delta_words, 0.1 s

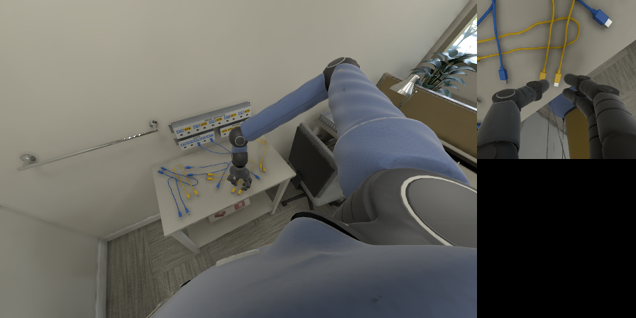R 5 828 468, 0 100 -1, 95 0 -30, 25, tips 0 -25 177, 15 23 178, -15 23 178. Base. Head -27 51. Camera 911, 0 78 63, 100 0 0

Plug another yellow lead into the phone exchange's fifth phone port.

R right 2 down 19 near 4 tipaway 0 close 1t500500500i500500500m500500500
